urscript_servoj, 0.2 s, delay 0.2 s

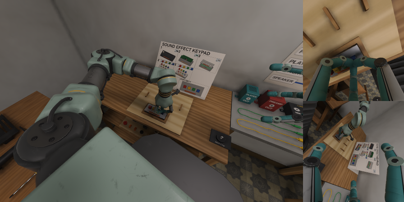R joints 69 46 -39 106 141 -89 61, 479 -107 341, 6 87 -49, 90 16 40, 142, tips 0 -82 147, 71 41 147, -71 41 147. L joints 82 48 -95 122 -132 101 -38, 412 212 51, 1 0 -100, 15 -99 0, 0, tips 0 7 133, 7 -4 133, -7 -4 133. Torso joints 299. Base. Camera 87 46 570, 51 39 -76, 60 -80 0
servoj([1.2093, 0.8034, -0.6770, 1.8519, 2.4600, -1.5503, 1.0731]) # right
rq_move(0) # right
set_thumb([0.000, -0.082, 0.147]) # right
set_index([0.071, 0.041, 0.147]) # right
set_middle([-0.071, 0.041, 0.147]) # right
servoj([1.4323, 0.8439, -1.6513, 2.1279, -2.3016, 1.7575, -0.6611]) # left
rq_move(255) # left
set_thumb([0.000, 0.007, 0.133]) # left
set_index([0.007, -0.004, 0.133]) # left
set_middle([-0.007, -0.004, 0.133]) # left
set_torso([0.299])
set_base([0.000, 0.000, 0.0000])

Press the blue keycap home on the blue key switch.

servoj([1.2103, 0.7993, -0.6793, 1.8440, 2.4600, -1.5532, 1.0708]) # right
servoj([1.3917, 0.8367, -1.6644, 2.1044, -2.3288, 1.7232, -0.6550]) # left
set_thumb([0.000, -0.007, 0.121]) # left
set_index([-0.012, 0.007, 0.116]) # left
set_middle([0.012, 0.007, 0.115]) # left
set_base([0.000, 0.000, -0.0005])
